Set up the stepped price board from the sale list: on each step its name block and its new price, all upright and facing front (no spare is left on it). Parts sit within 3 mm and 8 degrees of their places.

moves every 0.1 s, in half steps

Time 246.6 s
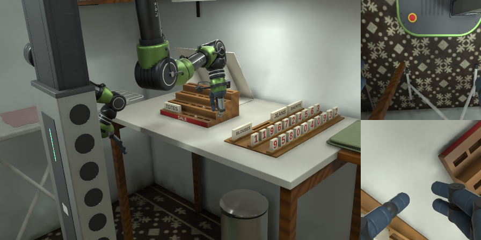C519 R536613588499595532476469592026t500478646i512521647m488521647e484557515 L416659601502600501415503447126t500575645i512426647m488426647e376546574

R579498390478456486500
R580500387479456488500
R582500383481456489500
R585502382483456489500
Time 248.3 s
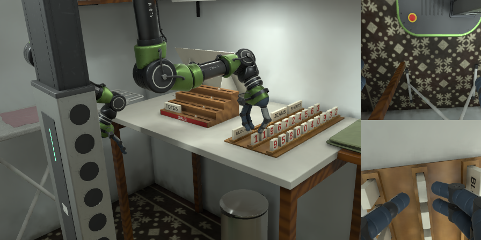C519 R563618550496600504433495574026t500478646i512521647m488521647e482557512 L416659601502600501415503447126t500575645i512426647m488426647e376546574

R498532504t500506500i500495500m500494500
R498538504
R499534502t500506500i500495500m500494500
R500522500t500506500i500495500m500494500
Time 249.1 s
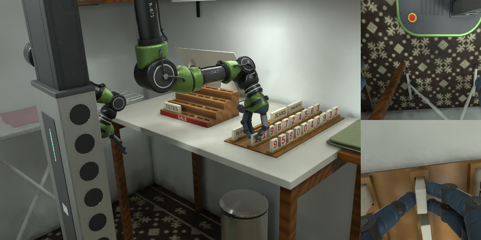C519 R563625551497600504433495574009t500487647i512513647m488513648e483557513 L416659601502600501415503447126t500575645i512426647m488426647e376546574

R496454503509504496500t500523486i500482491m500481490
R486432517515514494500t500531480i500476487m500475486
R470426538519522494500t500529482i500477488
R452438567520532497500i500476488m500475487
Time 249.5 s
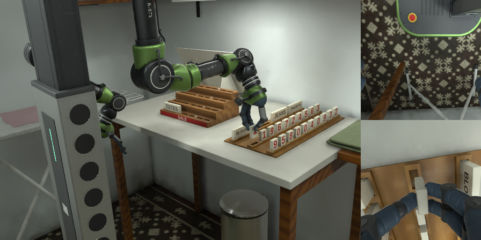C519 R561616553500599511438492578005t500490644i512512646m488512647e480557511 L416659601502600501415503447126t500575645i512426647m488426647e376546574

R438456587520540502500t500527484
R430476598519544503500
R429490600518546505500
R430498598518544505500
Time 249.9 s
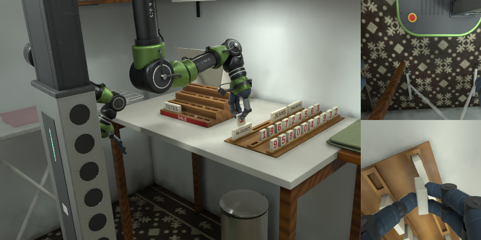C519 R551611568503598521457483588005t500490644i512512646m488512647e481557511 L416659601502600501415503447126t500575645i512426647m488426647e376546574

R432500595519544506500
R433502593522544505500
R434502591522544505500
R435502590521544507500
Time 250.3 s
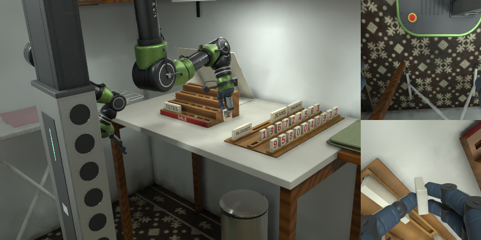C519 R541611583507595530479472594005t500490644i512512646m488512647e482557513 L416659601502600501415503447126t500575645i512426647m488426647e376546574

R436502588523544508500
R436502588522544510500
R436504588519544511500
R437502591517546511500
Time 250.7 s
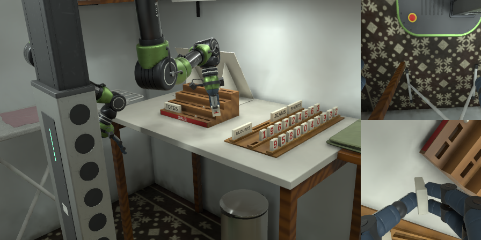C519 R531611597512592538504461592005t500490644i512512646m488512647e484557516 L416659601502600501415503447126t500575645i512426647m488426647e376546574

R436502592514546512500
R433502593511546513500
R432502595508546514500
R432502595505546516500
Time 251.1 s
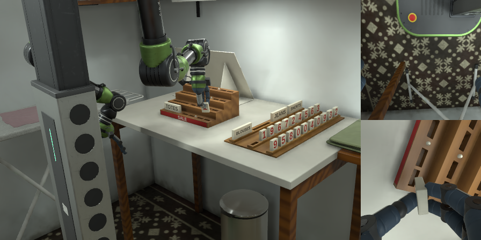C519 R520612612517590540529456585005t500490644i512512646m488512647e486556524 L416659601502600501415503447126t500575645i512426647m488426647e376546574

R431502597502546517500
R430502598500546516500
R431504597499546515500
R437508586491542516500
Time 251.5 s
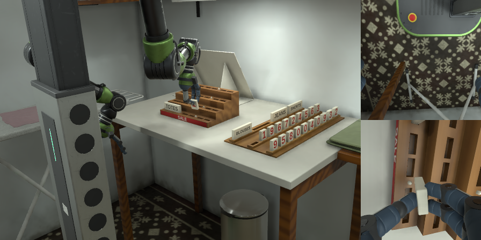C519 R509612628519591536553460574005t500490644i512512646m488512647e487553537 L416659601502600501415503447126t500575645i512426647m488426647e376546574

R448512574482536515500
R459518557474530518500
R470522543471524516500
R481526526474516513500
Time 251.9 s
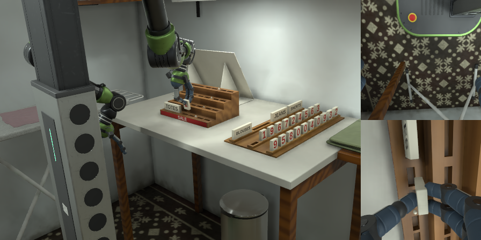C519 R502616638517596521569473567005t500490644i512512646m488512647e489547554 L416659601502600501415503447126t500575645i512426647m488426647e376546574

R491524513481510510500
R496516503
hold
Rt500526485i500475487m500474487
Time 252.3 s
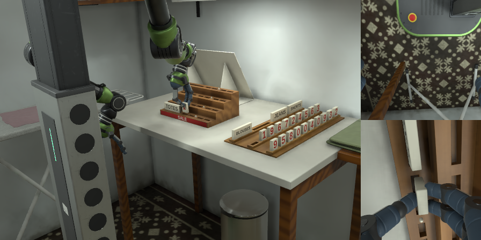C519 R501619640514598512573482566005t500490644i512512646m488512647e491542562 L416659601502600501415502447126t500575645i512426647m488426647e376546574

hold
hold
R499500497500498500500
R497504496501494498500
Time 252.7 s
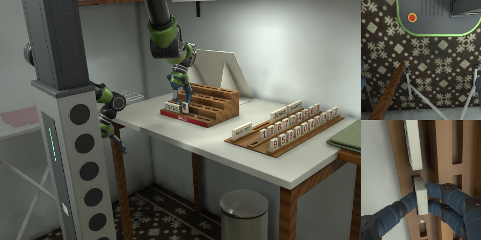C519 R501619640513598512573482566005t500490644i512512646m488512647e491542562 L416659601502600501415502447126t500575645i512426647m488426647e376546574

R497508494503490499500
R497512494
R498512495
R498514495
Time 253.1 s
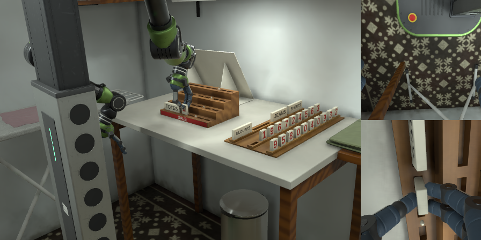C519 R500621639513598514570481569005t500490644i512512646m488512647e490542561 L416659601502600501415503447126t500575645i512426647m488426647e376546574

R499514497
R499514497
R499512497
hold
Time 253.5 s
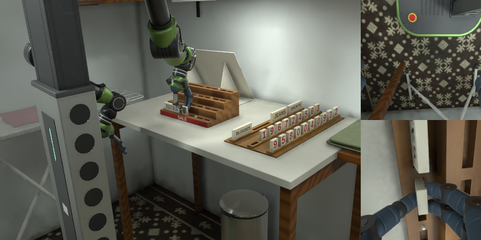C519 R500623640513598514570481569005t500490644i512512646m488512647e490542562 L416659601502600501415502447126t500575645i512426647m488426647e376546574

hold
R499500497
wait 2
Rt500521489i500479490m500479490
Rt500508497i500492497m500491497
Rt500499500i500501500m500501500
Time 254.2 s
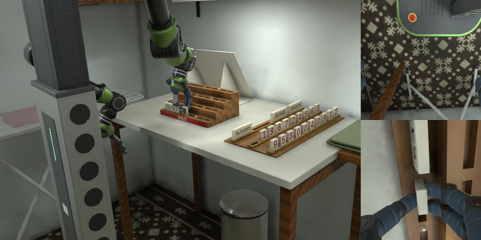C519 R500624640513598514570481569006t500489645i512512646m488512647e490542562 L416659601502600501415502447126t500575645i512426647m488426647e376546574

Rt500498500i500502500m500502500
Rt500498500i500503500m500503500
hold
hold
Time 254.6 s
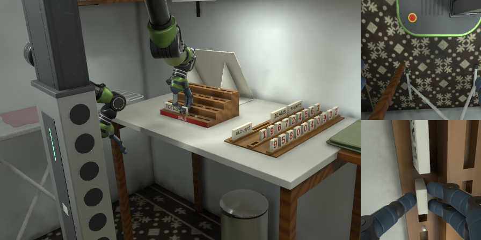C519 R500624640513598514570481569012t500486645i512515647m488515647e490542562 L416659601502600501415503447126t500575645i512426647m488426647e376546574

Rm500501500
Rt500496500i500502500m500503500
R499486497501500498500t500493500i500505500m500506500
R500474496505500496500
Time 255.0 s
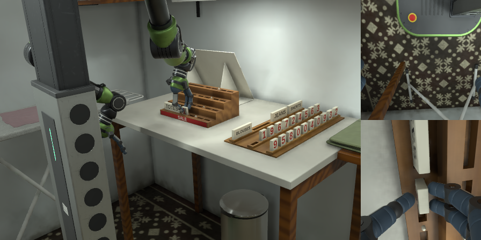C519 R500623640513598514570481569017t500483645i512517647m488517647e490542562 L416659601502600501415502447126t500575645i512426647m488426647e376546574

R507464488513496489500t500495501
R515460476522492485500
R536462456526488482500
R554468434524484481500
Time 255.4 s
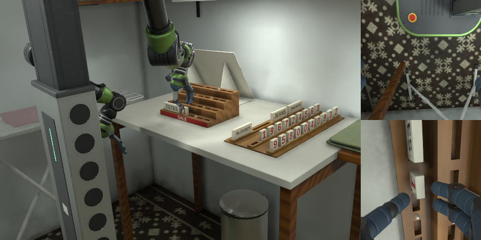C519 R503618637519595523566470569025t500478646i512521647m488521647e488548552 L416660601502600501415502447126t500575645i512426647m488426647e376546574

R574478415516480484500
R588484402509478487500
R596490395503478490500
R600492393501478489500
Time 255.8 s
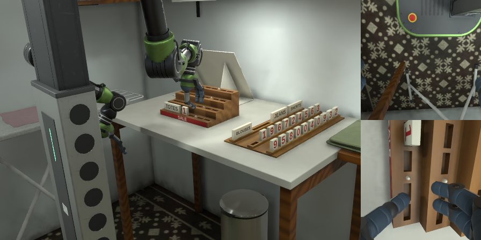C519 R516614624522592533555460573026t500478646i512521647m488521647e488554535 L416659601502600501415503447126t500575645i512426647m488426647e376546574

R601494391499478490500
R599494390497478489500
R599494390497478489500
R598496392494478490500
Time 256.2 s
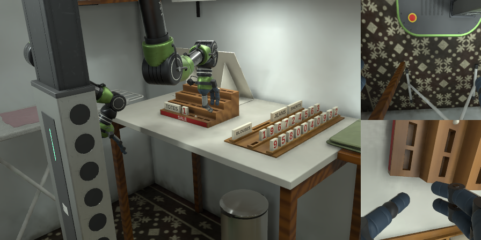C519 R532613607523591536544458580026t500478646i512521647m488521647e488556524 L416659601502600501415503447126t500575645i512426647m488426647e376546574

R598496392491478491500
R598496392489478492500
R600494393485478494500
R600494393484478496500
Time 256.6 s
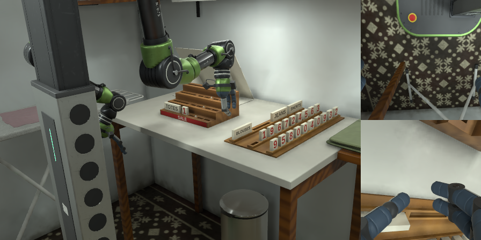C519 R548613590522591534531460586026t500478646i512521647m488521647e487557519 L416659601502600501415503447126t500575645i512426647m488426647e376546574

R600494393480480498500
R601494391479482500500
R602494394478482499500
R602492394477482501500
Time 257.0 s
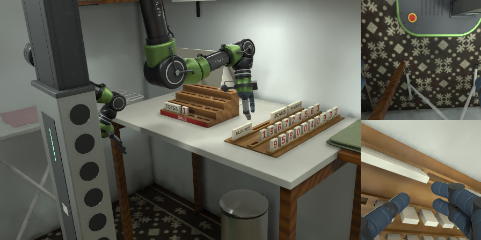C519 R564612573519594527521469593026t500478646i512521647m488521647e491556519 L416659601502600501415503447126t500575645i512426647m488426647e376546574

R602494394477482501500
R602492394477482504500
R600494393478482502500
R602494394480484503500
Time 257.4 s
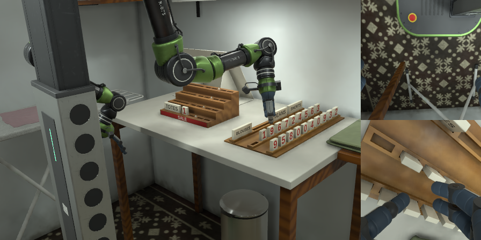C519 R580611556515597518512480597026t500478646i512521647m488521647e499555521 L416659601502600501415503447126t500575645i512426647m488426647e376546574

R600494393481484501500
R600496393481486501500
R598500396480488503500
R592506402478490506500
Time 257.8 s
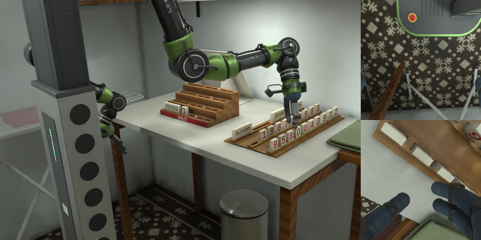C519 R596611539512599509504490599026t500478646i512521647m488521647e509552522 L416659601502600501415503447126t500575645i512426647m488426647e376546574

R572500428479492509500
R546490454478494511500
R523484479
R509488491488498505500
